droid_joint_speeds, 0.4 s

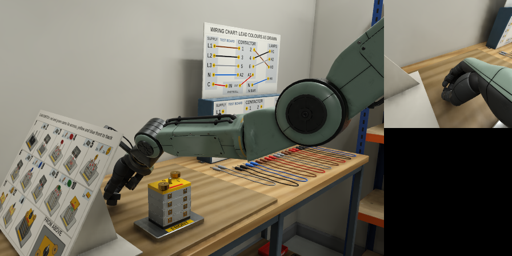R joints -34 38 43 -27 -39 87, 763 417 66, 24 51 -82, 90 -44 -2, 10, tips 20 41 148, 31 71 150, 8 71 150, -13 49 72. Torso joints 766. Base. Camera -62 516 399, 91 -37 -19, -37 -93 2

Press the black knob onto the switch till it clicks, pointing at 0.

[0.00, 0.03, -0.06, -0.01, 0.03, 0.01, 1.00, 0.000, 0.000, 0.000, 0.000, 0.000, 0.000, 0.000, 0.000, 0.000, 0.000, 0.000, 0.000, 0.000, 0.012, 0.000, 0.000]
